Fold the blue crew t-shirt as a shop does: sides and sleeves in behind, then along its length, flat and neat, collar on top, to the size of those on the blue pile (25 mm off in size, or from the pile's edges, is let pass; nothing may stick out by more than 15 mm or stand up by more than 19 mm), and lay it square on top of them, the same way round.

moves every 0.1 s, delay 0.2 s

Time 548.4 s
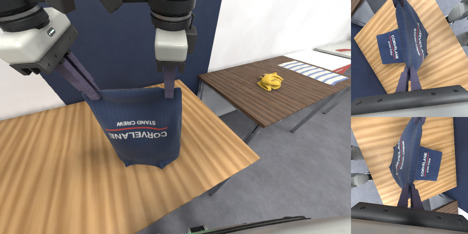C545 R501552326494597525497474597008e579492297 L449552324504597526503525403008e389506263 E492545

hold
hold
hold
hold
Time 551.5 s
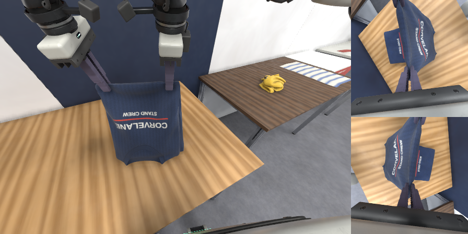C545 R500556345494597525497474597008e574499302 L448556343504596526503526403008e396509272 E492545

R499511519 L499511519
R499514518 L499514519
R499516518 L499516518
R499518518 L500518518
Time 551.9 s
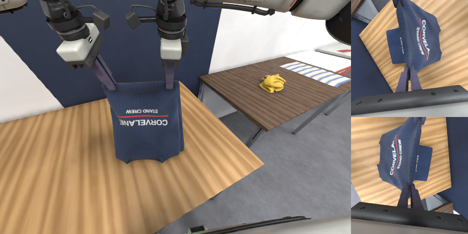C545 R500561353494597525497474597008e571503304 L448561352504596526503526403008e400512277 E492545

R499519518 L499520518
R500521517 L499521517e508507509
R500521517501500500500 L499521517e508507508
R499521517 L500521517
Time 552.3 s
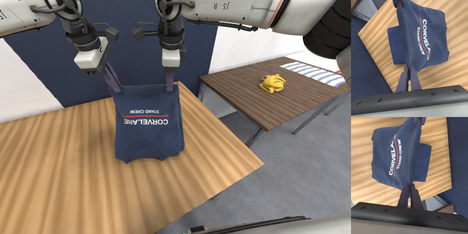C545 R499569361494597525497475597008e569509307 L448570360504596526503526403008e404516281 E492545

R499521517 L500521517
R499521517 L499520516
R500520517 L499519516
R499518516 L499519516
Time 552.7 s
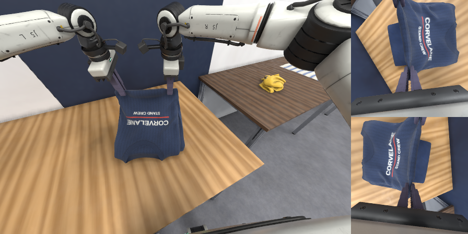C545 R499579369494596526497474597008e565515309 L448579367504596526503526403008e408520285 E492545

R499517516501500500500 L499518516501500500500
R499517516502500500500 L499517516502500500500
R499517515502500500500 L499517515
R500517514502500500500 L500517514502500500500
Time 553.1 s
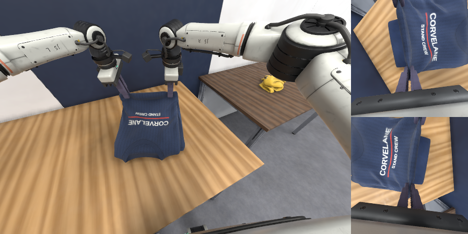C545 R499587376494596526497473596008e561521311 L447587374504596527503527404008e413525289 E492545

R500516513503500500500 L500515514503500500500
R500515513503500500500 L500515513503500500500
R499514512503500500500 L499514513503499500500
R499514511 L499514511503499500500
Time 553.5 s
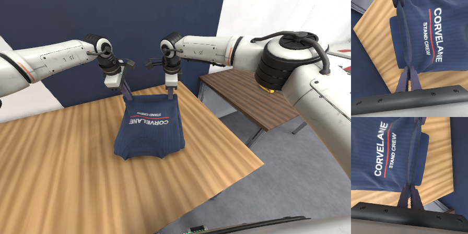C545 R499595382494595530497470595008e558526312 L447595381505595530503530405008e416530291 E492545

R499512511502500500500 L499512510503500500500
R500511510503500501500 L499511510
R500510509 L500510509502500500500
R500509508502500500500 L501509508
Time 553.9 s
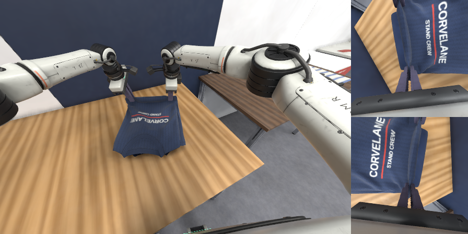C545 R499601387494594533497467594008e556530312 L447601385504594533503533406008e419534293 E492545

R499508507 L499509507502500500500
R500507506502500500500 L500507506502500500500
R500504503
L500501501
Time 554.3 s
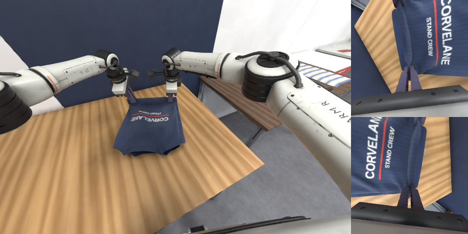C545 R498605391494593535497465594008e554533312 L447605389505593536503535407008e421537293 E492545

R500500500
hold
hold
hold
hold
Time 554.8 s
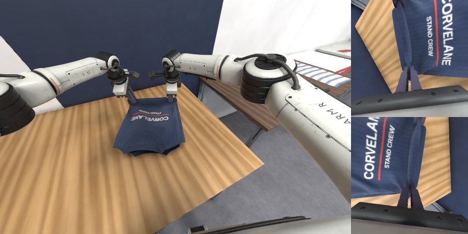C545 R498605391493593536497464593008e554533312 L447605389504593536503536407008e422537294 E492545

R500502501 L500502501
R500504503500499499500 L500503503
R500505504501499499500 L500505504501500500500
R500505505 L500506505
R500506506502500500500 L500506506502499501500
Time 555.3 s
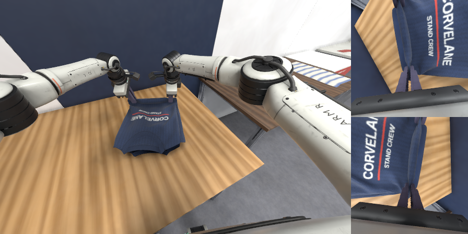C545 R498607392494593536496464593008e552534312 L447607390504593536503536407008e423538294 E492545

R500506507 L501506507
R500506508502500500500 L500507507502500500500
R499506509503500500500 L499506508503500500500
R499506509503500500500 L499505509503500500500
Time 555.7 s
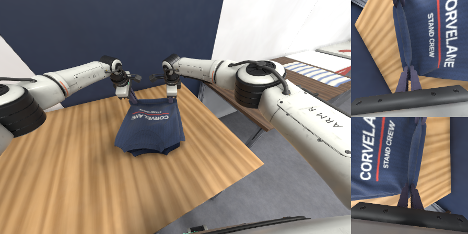C545 R499609395494592538496462592008e550537312 L447610393504592538503538408008e425540295 E492545

R500505508503500500500 L500505509503500500500
R500505508503500500500 L500505508
R500504508 L500504507502500500500
R500503507502500500500 L500504507502500500500
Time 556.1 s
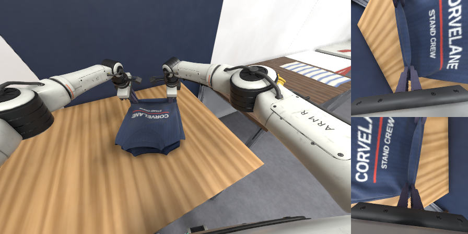C545 R498612398494591542496458591008e548539312 L446611397504591542503542409008e428542296 E492545

R499503506 L499504507502500500500
R500503504501500500500
hold
hold
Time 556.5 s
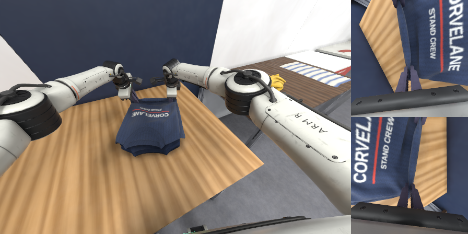C545 R498612400494590543497457590008e546541311 L447612399504590544503543410008e430543296 E492545

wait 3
R500500503501500501516 L499501503501500501516
R500499504 L499500504
R500499505501500501500 L499500504
R499499504501500500500 L499500504502500500500
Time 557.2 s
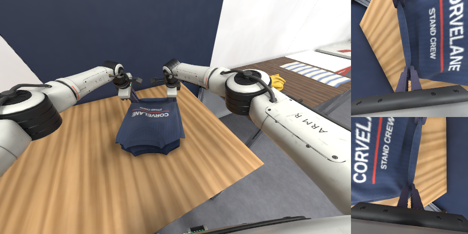C545 R498612401493590544497456590008e546540311 L446612399504590544503544410008e431543296 E492545

R499498503502500500500 L500499504
R499497503 L499497503502500500500
hold
hold
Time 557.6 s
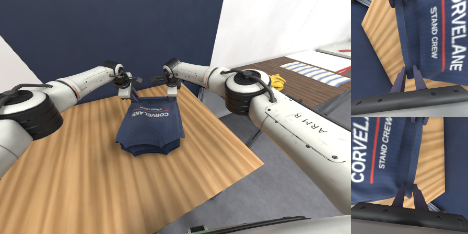C545 R498611402493589546497454589024e546540311 L446611401504589546503546411024e431543296 E492545

L500500501
hold
hold
hold
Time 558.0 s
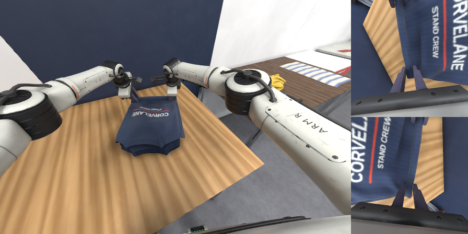C545 R498611403493589546497454589024e546540311 L446611401504588547503547412024e431543296 E492545

hold
hold
R500498503502501500536 L500498502501500500536
R500496505504501500500 L500495505503499500500
R500495506504500500500 L500494506504499500500
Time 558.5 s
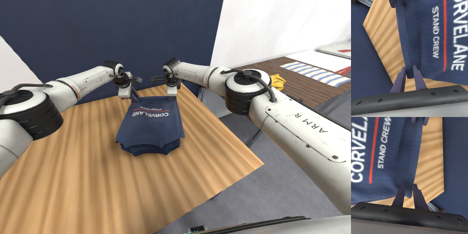C545 R498610403493588547497453588024e546540311 L446611401504588547503547412024e431543296 E492545

R500494506504500500500 L500494506504500500500
R500494506504500500500 L500494506504501500500
R499495505504500500500 L500495505504500500500
R500497503 L500497503
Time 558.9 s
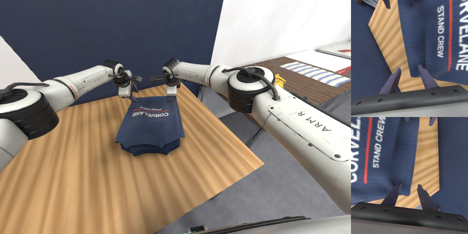C545 R498608406493585552498447585060e548539311 L446608404503585552503552415060e429542295 E492545

L500499501501500500500
hold
hold
hold
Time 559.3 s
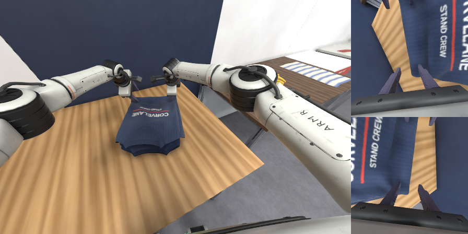C545 R498607406493584554498446584060e548538311 L446607405503584554503554416060e427542295 E492545

R500496497499500500500 L500496498499500500500
R501490495498500500500 L499490495498500500500
R502484492497500500500 L499485492497500500500
R503482490496500500500 L498482489496500500500
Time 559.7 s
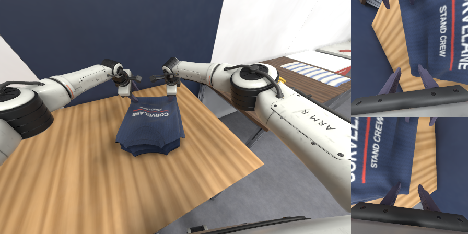C545 R498605405493585553498447585060e549536312 L446605404503585553503553415060e427540295 E492545

R504480487495500500500 L498480487495501500500
R504479485495500500500e510480500 L497479485495501500500
R505480483494500500500 L496480482494500499500
R506482480493499500500 L495482480493500499500
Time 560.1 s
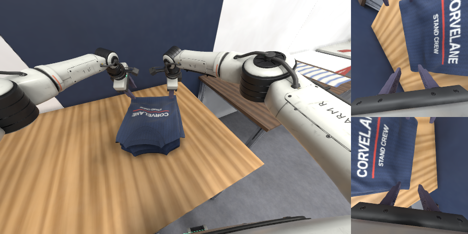C545 R500596400493588547498452588060e554529312 L445597398503588548502547412060e422534294 E492545

R508485477493499500500 L494485477493500499500
R509487476493500501500 L494487474493501498500
R509488473493500502500 L493487472493501498500
R510489472492499502500 L492489471493501498500
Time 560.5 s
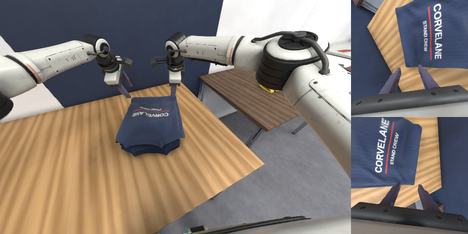C545 R503589390492592538497461592060e561522311 L442589388505592539503538408060e415529291 E492545

R512490470492499502500 L492490470493500498500
R512491470493500501500 L491491469492500497500
R512492469493500501500 L490492469493501497500
R512493470493499502500 L490494469493501498500e481493485
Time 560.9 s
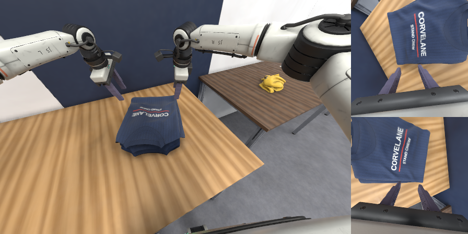C545 R508585377489595528497471596060e573517310 L438584375509595529504528404060e406525285 E492545

R511496472493499502500 L491495470494500498500e483493487
R511497473494500501500 L492496472494500498500
R510498475495500501500 L492499475495501499500
R509498479495499501500 L493499478496501499500
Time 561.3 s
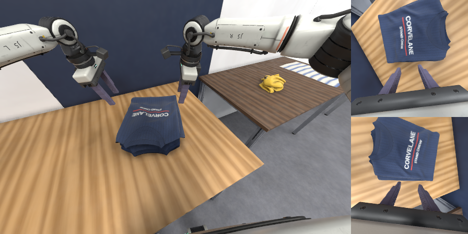C545 R513582364486597519497480598060e583515307 L434582361512597520504520402060e398523279 E492545

R507499483496499500500 L494499482496500499500
R505500487497500500500 L495500486497500499500
R503500492 L497500492
L499500498499500500500
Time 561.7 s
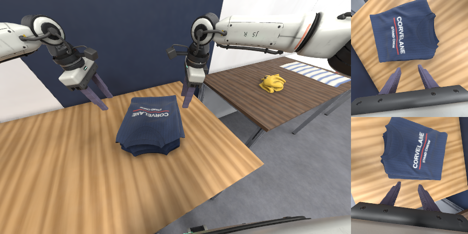C545 R516582356485598514497485599060e589515306 L432582353513598515503515401060e393523274 E492545

hold
R500501501
hold
hold
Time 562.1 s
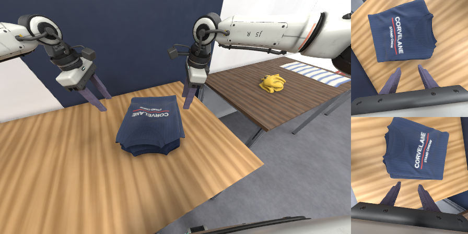C545 R516582355485598514497486599060e589515305 L431582353513598514503514401060e393523274 E492545

R499500498500497499495 L501501498501503501494
R498500496500494499500 L503501495501506502500
R498500495500492499500e499497499 L503501494502508503500
R499501495500491499500 L504501494502509503494
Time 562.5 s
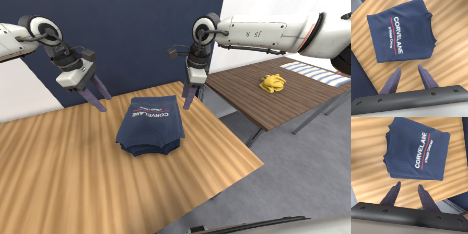C545 R516582355486598513492486599059e589515306 L432582352512598515498515401057e392523274 E492545

R498501494500490498500 L504501493502509503494
R497501494500489498500 L504501493502510504494
R497501494500488498500 L505502492502511504494
R498502493500488498500 L506502491502511504495
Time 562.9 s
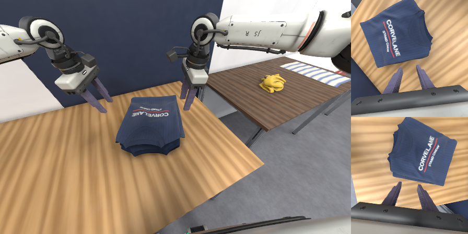C545 R515582352486598511477486596055e588514306 L434583349509598516483518403045e391523272 E492545

R497503493500487498500 L506502491503512505500
R497503494500486498500 L505502490503513505500
R497503494500486498500 L505503490502514505500
R497504493500486497500 L506503489502514505500e497495495
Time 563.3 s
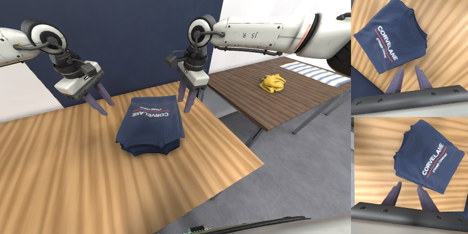C545 R514583349487599508457487590055e587515306 L436584345505598519464520409040e389523270 E492545

R497505493500485497500 L507503489503514506500e497495495
R497505493500484497500 L507502489503515506500
R497506493500484497500 L507502489503515505500
R497507494500485498500 L506502489503515505500
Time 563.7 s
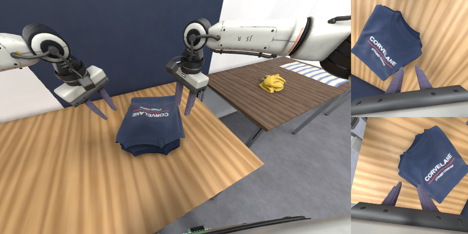C545 R512585346490599506437489577055e585516307 L439585340501597523443520420040e388522268 E492545

R497507494500485498500 L506503488503515506500
R497508494500484497500 L507503488503515506500
R496508494500484497500 L507503489503515506500
R496508495500484498500 L507503489503515505500
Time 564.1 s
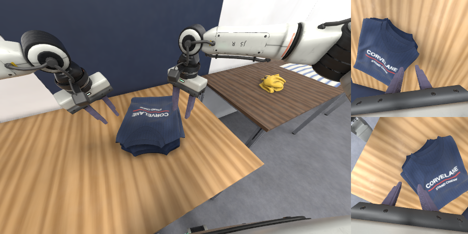C545 R511589343493600504420492560055e583518308 L442586334499596528424518437040e386522266 E492545

R497509496500485498500 L507503489503514505500
R498510496500485497500 L506502490503514505500
R498510496500486497500 L506502490502514505500
R497509497500487498500e495501501 L506502490502513505500
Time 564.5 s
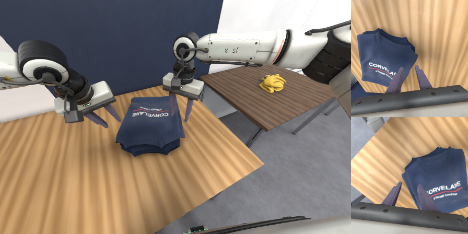C545 R509593341496600502408496539055e580520309 L445587330498594533411513457040e384522264 E492545

R497509497500487498500 L506503490503512505500
R498510497500487498500 L505502491503512505500
R498511497500488498500 L504502492502511504500
R498512498500489499500 L504502492502510504500
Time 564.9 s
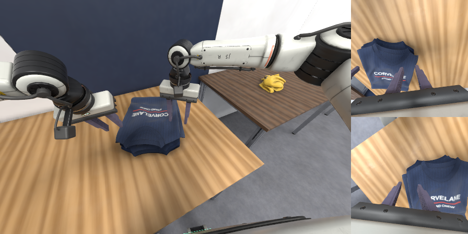C545 R508597340499600502402499519055e578521310 L447588325498592538403508476040e383522263 E492545

R498515498499490500500 L504502492502509504500e500496498
R498518498499491500500 L504502493501509503500
R499518499499492500500 L504501495501508503500
R499515500499493500500 L503502495501507503500
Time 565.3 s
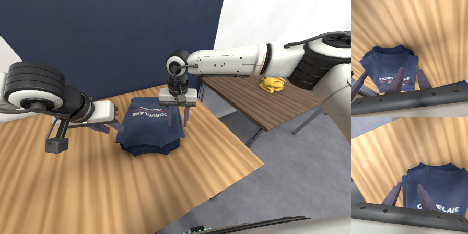C545 R507604339500600501400500503055e576525311 L449589322498591541401502490040e383522262 E492545

R499509500
R500503500 L501500499500501500500
hold
hold
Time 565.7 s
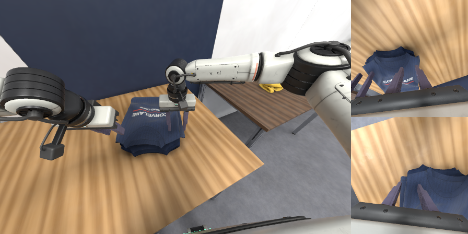C545 R507608339500600500400500497055e576528312 L450589321499591542400500497040e383522262 E492545

R500502500
R500504500
R500506500
R500507500
R500508500
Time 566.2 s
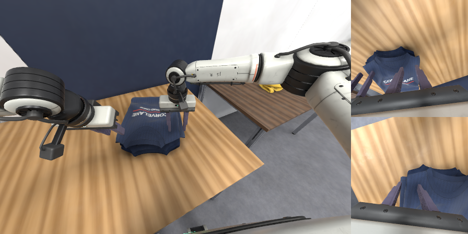C545 R507609339500600500400500497055e576528312 L450589321499591542400500497040e383522262 E492545

R500508500
R500508500
R500507501
R500506501501499500500
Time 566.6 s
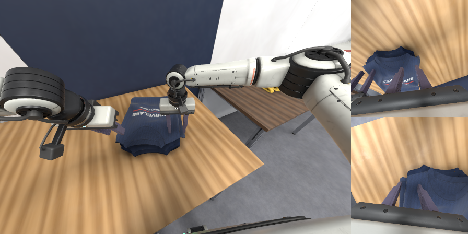C545 R507613339500600500400500497055e576530312 L450589321499591542400500497040e383522262 E492545

R500505500
R500503499500500500500
hold
hold
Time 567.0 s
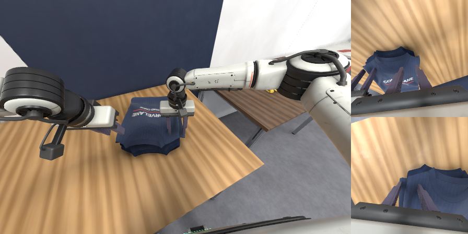C545 R507615339500600501400500496055e576531312 L450589321499591542400500497040e383522262 E492545

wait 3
R496501500499500500494
R493501499
R494500499500500499494
hold
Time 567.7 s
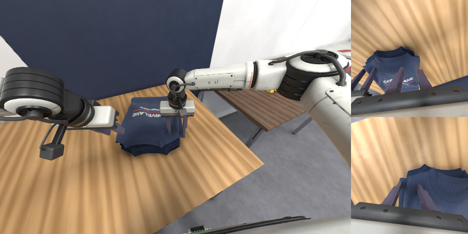C545 R506615339500600500400500497055e574532312 L450589321499591542400500497040e382522262 E492545

R500501500500500500500
R501501500500500500494
hold
R500500500500500500494
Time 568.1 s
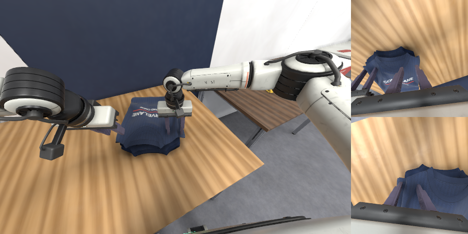C545 R505615339500600500400500497043e574531313 L450589321499591542400500497040e383522262 E492545

hold
hold
hold
hold
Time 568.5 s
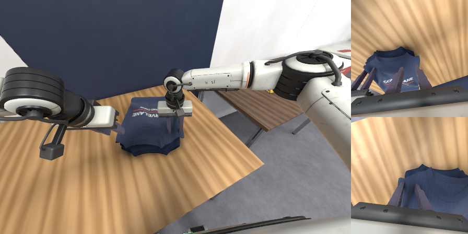C545 R505615339500600500400500497038e574531313 L450589321499591542400500497040e383522262 E492545

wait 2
R497501501500500500494
R494501501
R495501500499500500494
hold
R499500500500500500494
hold
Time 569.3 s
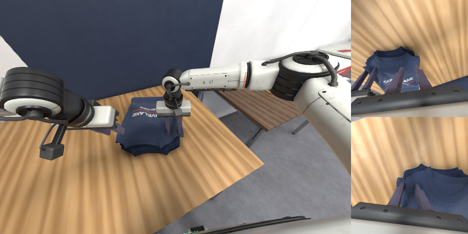C545 R503615339500600499400500497032e572532313 L450589321499591542400500497040e383522262 E492545

R500501500500500499496
hold
R500501500500500500500
hold
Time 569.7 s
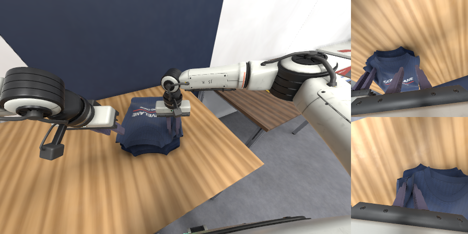C545 R503615339501600499400501497022e571532313 L450589321499591542400500497040e383522262 E492545

hold
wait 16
R497500500500500500494
R494500500
R495501500501500500494
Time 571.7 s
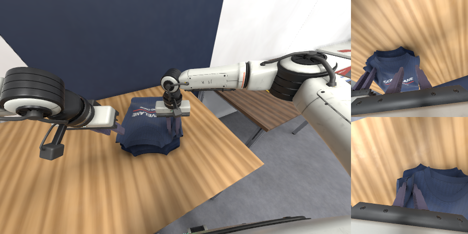C545 R503615339500600499400500497022e571532313 L450589321499591542400500497040e383522262 E492545

R498501500501500500494
hold
R500501499500501500496
hold
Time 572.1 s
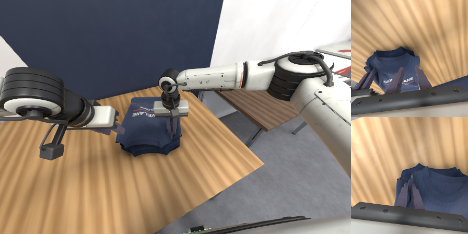C545 R501615339500600500400500497011e570532313 L450589321499591542400500497040e383522262 E492545

R500501500499500500497
hold
hold
hold
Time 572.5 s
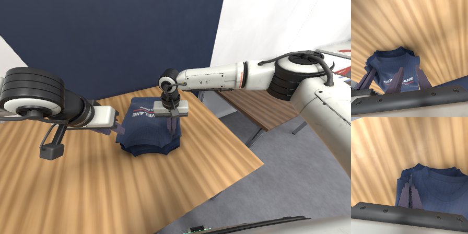C545 R501615339500600500400500497006e570532313 L450589321499591542400500497040e383522262 E492545

hold
R500501500500500500504
hold
R500500500
R499498500
R498494501500501501500
R498491502
R498490502501501501500
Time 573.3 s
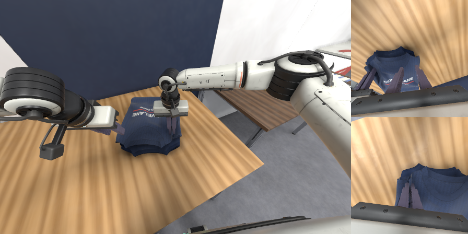C545 R501614339500600500400500497006e570531313 L450589321499591542400500497040e383522262 E492545

R498490501501502501500
R498490501
R498492501
R498494501500501500500
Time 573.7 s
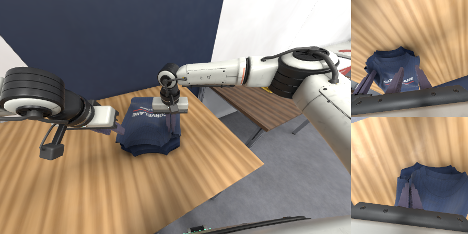C545 R500610339499600501400499499006e570529313 L450589321499591542400500497040e383522262 E492545

hold
hold
hold
hold
